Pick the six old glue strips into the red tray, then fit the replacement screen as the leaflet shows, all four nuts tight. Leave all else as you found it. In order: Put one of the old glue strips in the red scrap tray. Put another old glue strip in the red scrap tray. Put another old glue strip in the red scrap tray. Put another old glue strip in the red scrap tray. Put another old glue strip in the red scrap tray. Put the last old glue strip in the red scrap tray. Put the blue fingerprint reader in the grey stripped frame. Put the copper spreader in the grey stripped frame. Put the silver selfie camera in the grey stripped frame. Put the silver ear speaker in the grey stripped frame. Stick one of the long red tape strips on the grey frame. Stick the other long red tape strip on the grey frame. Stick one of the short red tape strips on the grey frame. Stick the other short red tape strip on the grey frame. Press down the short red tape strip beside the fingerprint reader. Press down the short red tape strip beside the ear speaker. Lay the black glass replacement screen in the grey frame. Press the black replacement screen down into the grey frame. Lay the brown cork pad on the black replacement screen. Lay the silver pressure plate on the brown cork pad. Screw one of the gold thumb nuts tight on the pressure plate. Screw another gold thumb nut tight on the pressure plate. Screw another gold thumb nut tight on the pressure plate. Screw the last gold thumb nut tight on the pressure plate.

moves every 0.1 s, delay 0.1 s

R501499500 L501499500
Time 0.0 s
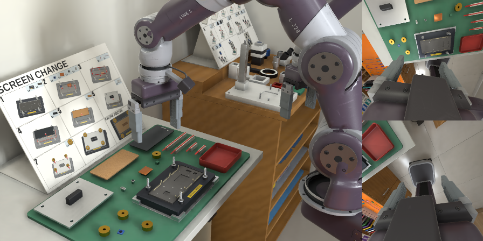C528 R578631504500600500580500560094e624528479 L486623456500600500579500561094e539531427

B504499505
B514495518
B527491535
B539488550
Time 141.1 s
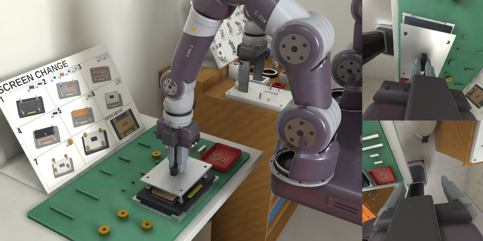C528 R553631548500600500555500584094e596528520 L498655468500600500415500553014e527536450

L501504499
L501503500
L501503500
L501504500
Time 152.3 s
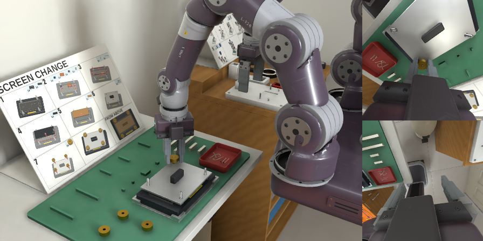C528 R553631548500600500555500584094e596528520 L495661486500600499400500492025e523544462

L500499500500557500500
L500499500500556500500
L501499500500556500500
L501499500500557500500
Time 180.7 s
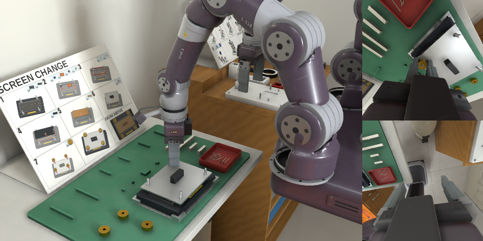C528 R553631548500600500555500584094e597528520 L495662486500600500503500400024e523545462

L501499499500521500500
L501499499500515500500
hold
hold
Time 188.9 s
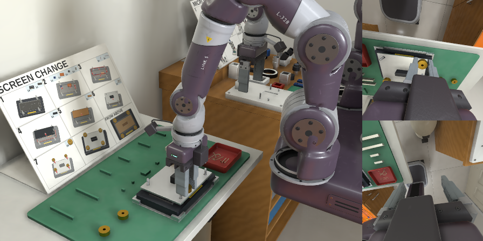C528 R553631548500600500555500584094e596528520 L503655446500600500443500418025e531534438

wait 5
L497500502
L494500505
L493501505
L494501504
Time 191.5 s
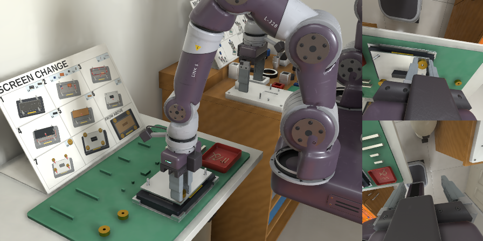C528 R553631548500600500555500584094e596528520 L500660448500600500443500418025e525538441

hold
hold
hold
L500499500500524500492
L500499500500549500500
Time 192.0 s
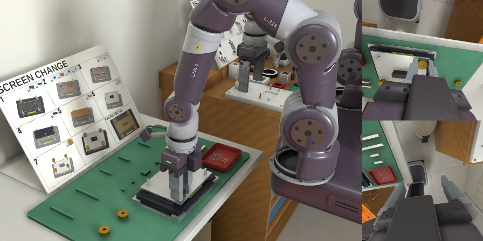C528 R553631548500600500555500584094e596528520 L500660448500600500443500418025e525538441

L500499500500556500500
L500499500500556500504
L500499500500557500500
L500499500500557500500
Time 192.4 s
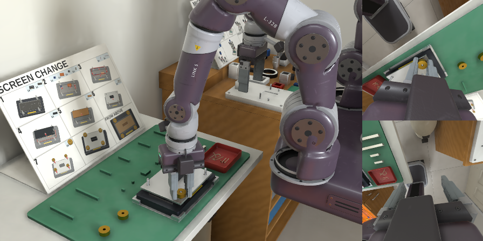C528 R553631548500600500554500584094e596528520 L500660448500600500401500484025e525538441

L501499500500556500500
L501499500500556500500
L501499500500557500500
L501499500499557500500
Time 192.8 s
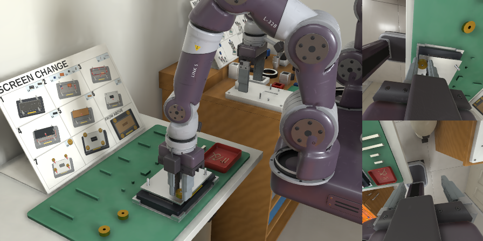C528 R553631548500600500555500584094e596528520 L499660448500600500424500565025e525538441

L501499500499556500500
L501499499500556500500
L501499499500557499500
L501499499499557500500
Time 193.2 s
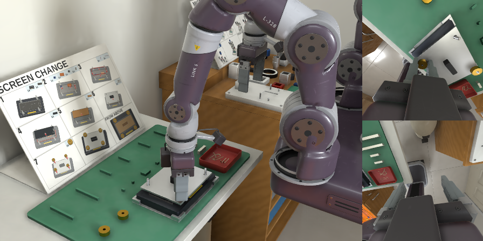C528 R553631548500600500555500584094e596528520 L499660448500600500502500600025e525538441

L501499499500556500500
L501499499500557500500
L501499499499557500500
L501499499499557500500
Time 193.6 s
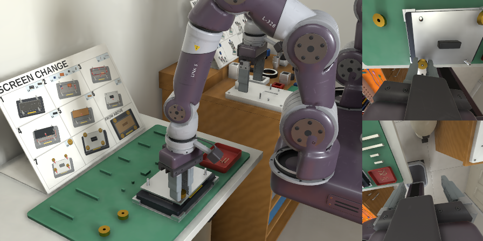C528 R553631548500600500555500584094e596528520 L499660448500600500578500563025e525538441

L501499499500556500500
L501499499500556500500
L501499499500557500500
L500499499500557500500
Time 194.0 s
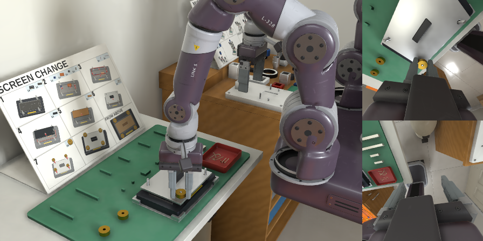C528 R553631548500600500555500584094e596528520 L500660448500600500598500481025e525538441

L500500499500557500500
L500500499500556500500
L500500499500556500500
L500500499500553500510
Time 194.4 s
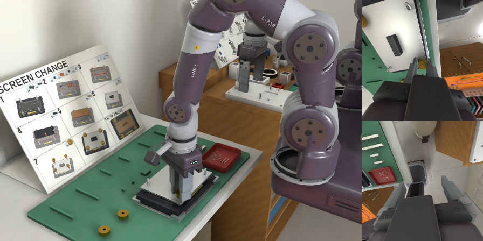C528 R553631548500600500555500584094e596528520 L500660448500600500548500412025e524538441

L500500499500533500506
L500499499500507500500
L501499500500477500500
L501499500500454500500
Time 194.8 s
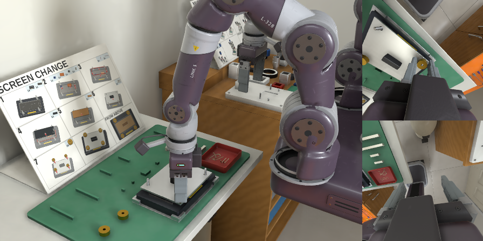C528 R553631548500600500554500584094e596528520 L499661448500600500501500400031e524538441

L501499500500444500500
L501499500499442501500
L501500500499443500500
L501500500500444500500
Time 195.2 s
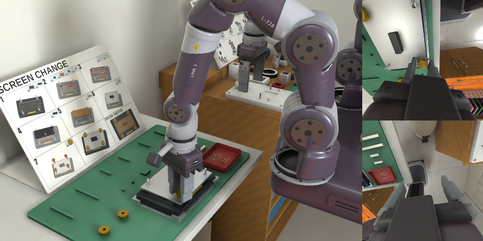C528 R553631548500600500555500584094e596528520 L499660448500600500572500431031e524538441

L500499499500443500500
L501499499500443500500
L501499500500443501500
L501499500500443501500
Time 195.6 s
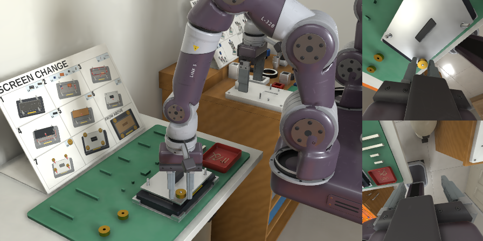C528 R553631548500600500555500584094e596528520 L500661448501600500599500511031e524538441

L501499500500443500500
L501499500500443500500
L500500500500443500500
L500500500501443500500
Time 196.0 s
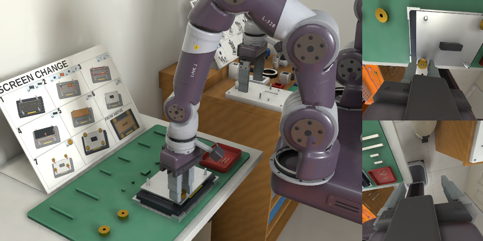C528 R553631548500600500555500584094e596528520 L500660448500600499555501583031e525538441

L501499500501443500500
L501499499500443500500
L501499500500443500500
L501499500500443501500
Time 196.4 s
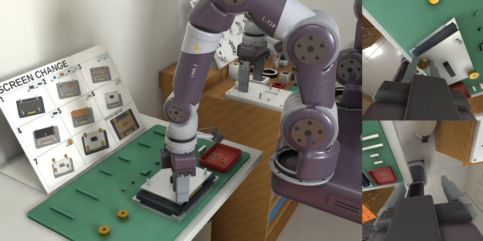C528 R553631548500600500555500584094e596528520 L499660448500600500470500596031e525538441

L501499500500443501500
L501500500500444500500
L501500500500443500500
L500499500500443500500
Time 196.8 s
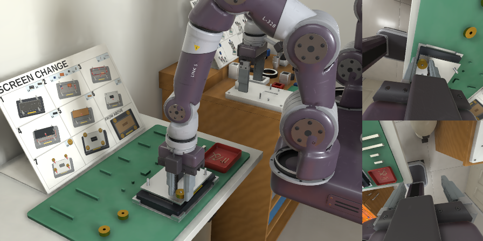C528 R553631548500600500555500584094e596528520 L500661448500600500408500538031e525538441

L500499500500443501500
L501499499500443501500
L501499499500443500500
L501499500500447500489
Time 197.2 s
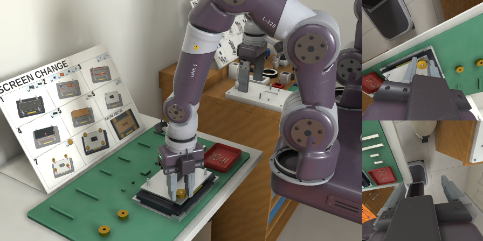C528 R553631548500600500555500584094e596528520 L499660448500600500412500453031e525538441

L501500500500468500500
L500500500500489501500
hold
L500500500500501500493
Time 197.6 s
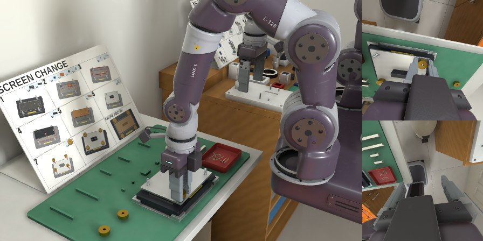C528 R553631548500600500555500584094e596528520 L500660448500600500447500415025e525538441

hold
L500500499500500500504
hold
hold
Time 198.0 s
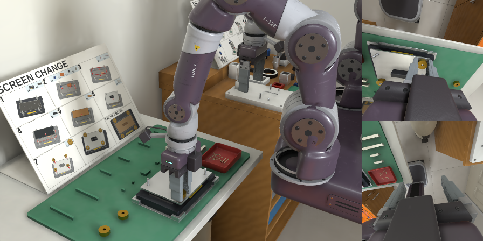C528 R553631548500600500555500584094e596528520 L500660448500600500446500416025e525538441

hold
hold
L500500500500525500500
L500500500500550500500
L500500500500557500500
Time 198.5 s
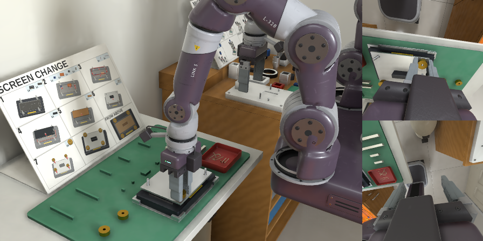C528 R553631548500600500555500584094e596528520 L500660448500600499434500425025e525538441

L500500500500556500500
L500500500500556500500
L500500500500557500500
L500500500500557500500
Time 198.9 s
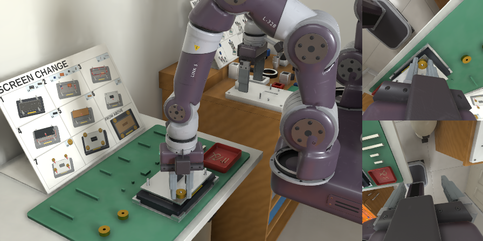C528 R553631548500600500554500584094e596528520 L500660448500600500400500503025e525538441

L501500500500557499500
L501500500500557499500
L501500499500557500500
L501500499500557500500
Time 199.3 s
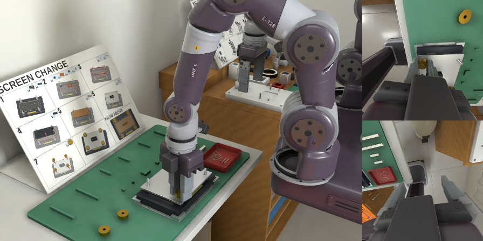C528 R553631548500600500554500584094e596528520 L499661448500600500439500579025e525538441

L501500499499557500500
L501500499499557500500
L501500499500557499500
L501500499499557499500
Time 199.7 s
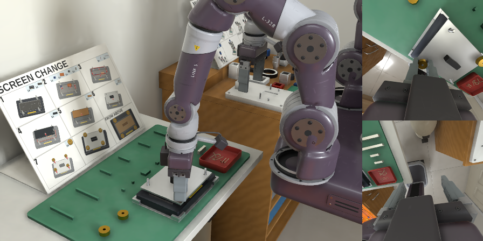C528 R553631548500600500555500584094e596528520 L499661448500600500522500598025e525538441

L501500499499557500500
L501500499500557500500
L501500499500557500500
L501500499500557500500
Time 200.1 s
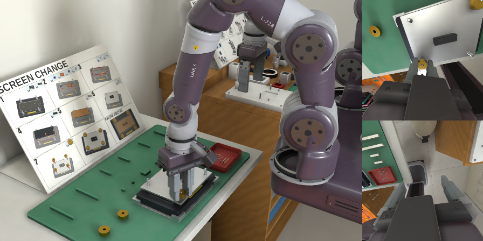C528 R553631548500600500555500584094e596528520 L500661448500600500589500545025e524538441

L500500499500557500500
L500500499500557500500
L500500499500557500500
L500500499500557500500
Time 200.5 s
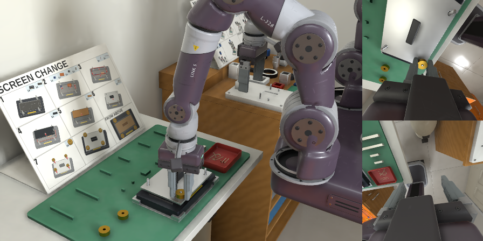C528 R553631548500600500555500584094e596528520 L500661448500600500592500460025e524538441

L500500499500557500500
L500500499500557500500
L500500499500553500510
L500500499500533500506
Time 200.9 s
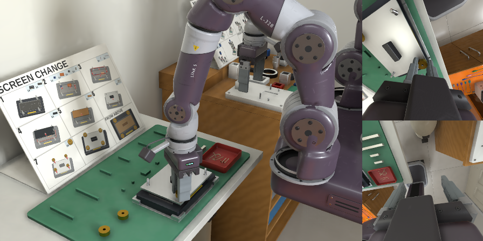C528 R553631548500600500555500584094e596528520 L500661448500600500527500404025e524538441

hold
hold
L501499500500496500500
L501499500500475500500
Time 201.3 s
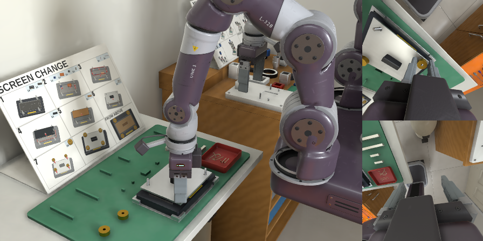C528 R553631548500600500554500584094e596528520 L499661448500600500499500400031e524538441

L501499500500454500500
L501499500500445500500
L501500500500443500500
L501500500499443500500
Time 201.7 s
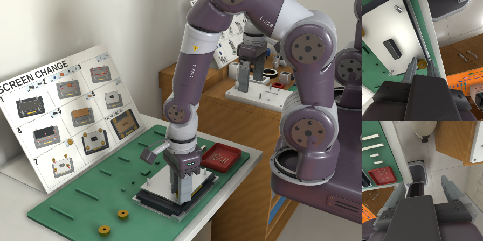C528 R553631548500600500555500584094e596528520 L499661448500600500554500416031e524538441

L501499500499443500500
L500499500500443501500
L500499499500443501500
L501499499500442500500
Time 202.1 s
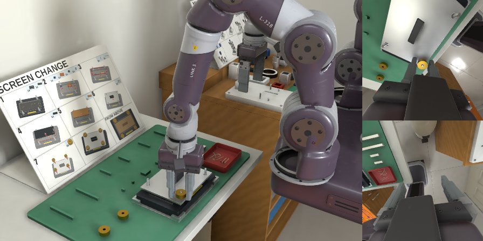C528 R553631548500600500555500584094e596528520 L499661448500600500599500488031e524538441

L501500500500443500500
L501500500500443500500
L501499500500443500500
L501499500500443500500
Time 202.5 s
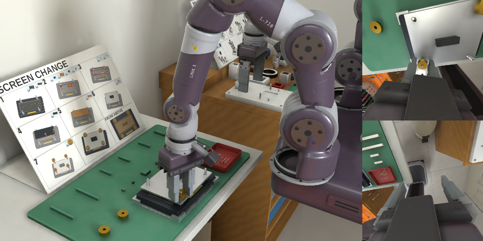C528 R553631548500600500555500584094e596528520 L499661448500600499572500569031e524538441

L501499500500443501500
L500499500500443501500
L500499500501443500500
L501499499501443500500
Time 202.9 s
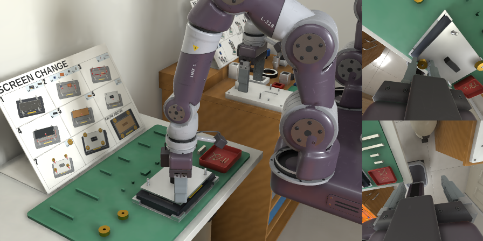C528 R553631548500600500555500584094e596528520 L500661448500600499492501600031e524538441

L501499499500443501500
L501499500500443501500
L501500500500444500500
L500500500500444500500
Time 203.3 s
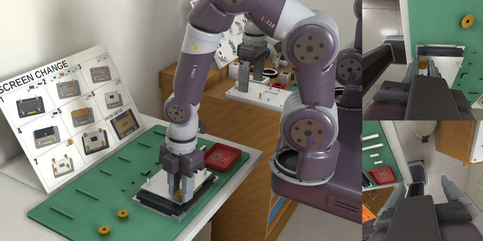C528 R553631548500600500555500584094e596528520 L500661448500600500418500557031e525538441

L500499500500443500500
L501499500500443501500
L501499500500443501500
L501499500500443500500
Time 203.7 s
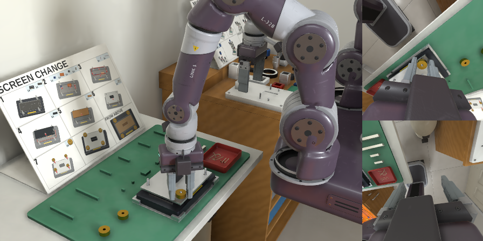C528 R553631548500600500555500584094e596528520 L499661448500600499404500473031e524538441

L501500500500447500489
L501500499500468500500
L501499499500489501500
hold
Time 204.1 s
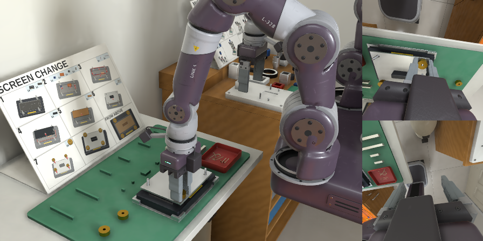C528 R553631548500600500555500584094e596528520 L500661448501600500445500417025e524538441

L501499499500501500493
L501499499500501500504
hold
hold
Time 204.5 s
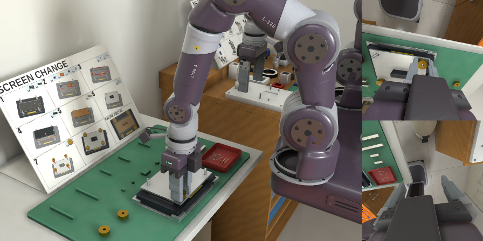C528 R553631548500600500555500584094e596528520 L499661448500600500446500416025e525538441

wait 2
L501500499500524500500
L501500499500549500500
L501500499500557500500
L501500499500558500500
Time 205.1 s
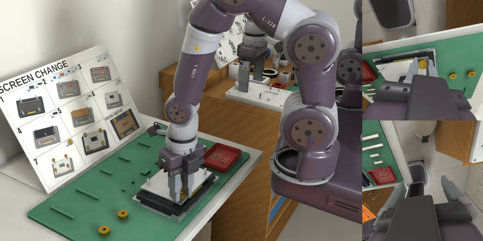C528 R553631548500600500555500584094e596528520 L500661448500600500414500450025e525538441

L501500499500558500500
L501500499499558500500
L500500499499557500500
L500500499500557499500
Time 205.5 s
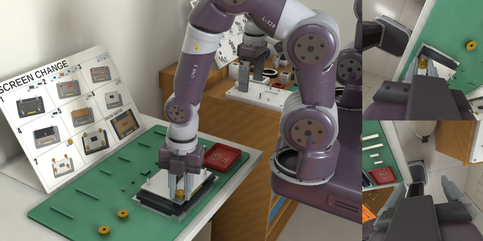C528 R553631548500600500555500584094e596528520 L500661448500600500406500535025e525538441

L500500499500557499500
L500500499500557500500
L500500499499557500500
L500500499499557500500
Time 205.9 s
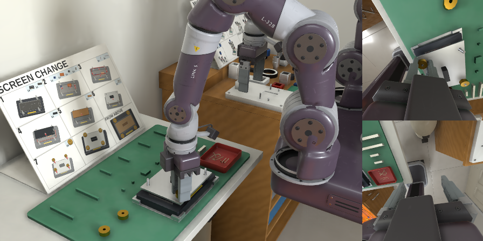C528 R553631548500600500555500584094e596528520 L500661448500600500468500595025e524538441

L500500499500557500500
L500500499500557500500
L500500499500557500500
L500500499500557500500
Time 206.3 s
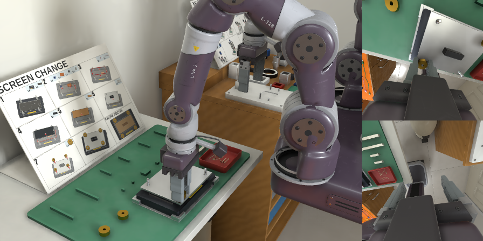C528 R553631548500600500555500584094e596528520 L500661448500600500552500585025e524538441

L500500500500557500500
L500500500500557500500
L500500500500556500500
L500500500500556500500
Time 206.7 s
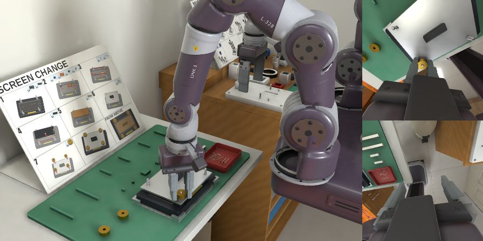C528 R553631548500600500554500584094e596528520 L500661448500600500599500514025e524538441

L500500500500557500500
L501500499500557500500
L501500499500557500500
L501500500500557500500
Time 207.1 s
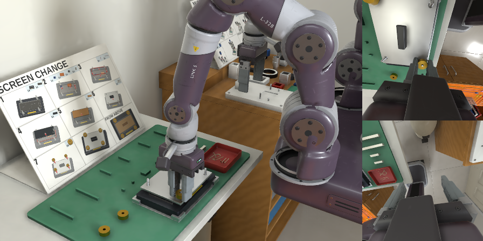C528 R553631548500600500555500584094e596528520 L500661448500600500574500433025e524538441

L501500500500557500500
L501500499500553500510
L501500499500533500506
L500499500500507500500
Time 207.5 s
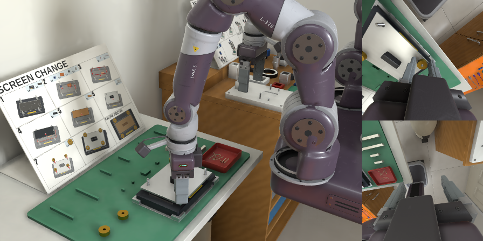C528 R553631548500600500555500584094e596528520 L500661448500600500503500400035e524538441

L500499500500477500500
L501499500500453500500
L501500500500444500500
L501500500500443500500
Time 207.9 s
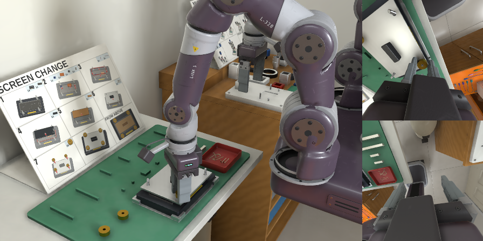C528 R553631548500600500555500584094e596528520 L499661448500600500545500411031e524538441

L501499500499443500500
L501499499499443500500
L501499499500443501500
L500499500500443501500
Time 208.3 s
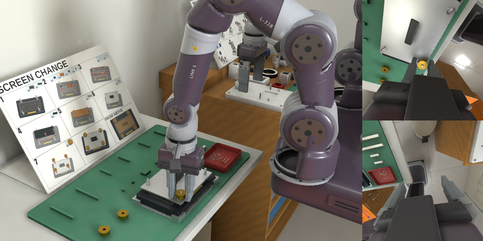C528 R553631548500600500555500584094e596528520 L500661448500600500598500478031e524538441

L500499500500443500500
L501500500500443500500
L501500500500443500500
L501499500500443500500
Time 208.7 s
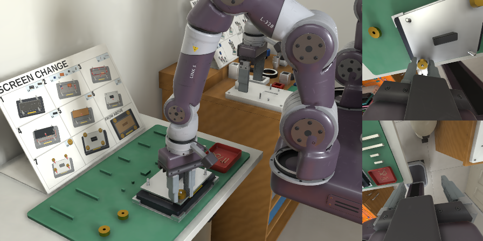C528 R553631548500600500555500584094e596528520 L500661448500600499579500561031e524538441

L501499500500443500500
L500499500500444501500
L500499500500443501500
L501499499501443500500
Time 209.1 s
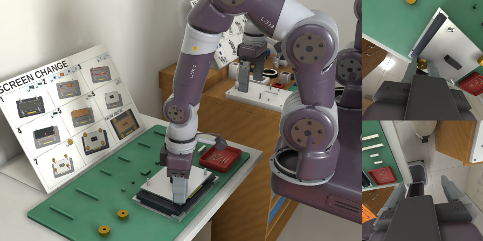C528 R553631548500600500555500584094e596528520 L499661448500600499503501600031e524538441

L501500499501443500500
L501500500500443500500
L501499500500443500500
L501499500500444501500
